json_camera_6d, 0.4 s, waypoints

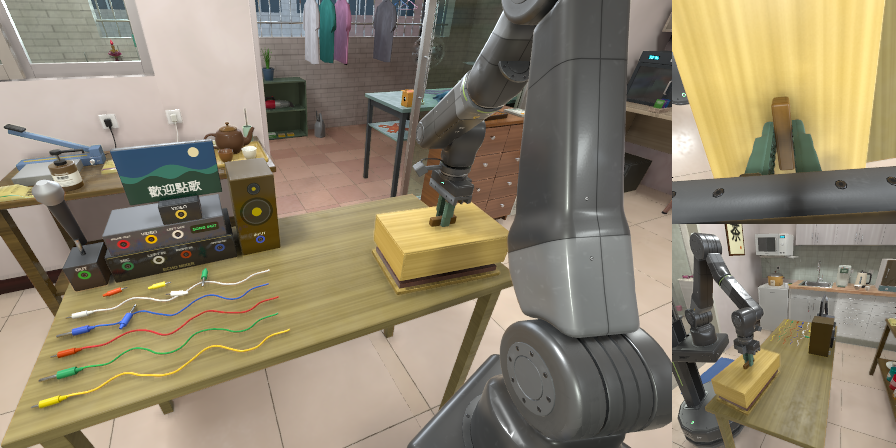R 273 -12 822, -2 84 54, -26 -53 81, 15. Base. Camera 574, 1 -84 -54
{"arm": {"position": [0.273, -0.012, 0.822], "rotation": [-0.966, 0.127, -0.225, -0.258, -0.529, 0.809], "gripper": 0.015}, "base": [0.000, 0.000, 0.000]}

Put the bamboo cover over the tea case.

{"arm": {"position": [0.272, 0.012, 0.836], "rotation": [-0.966, 0.127, -0.225, -0.258, -0.528, 0.809], "gripper": 0.000}, "base": [0.000, 0.000, 0.000]}
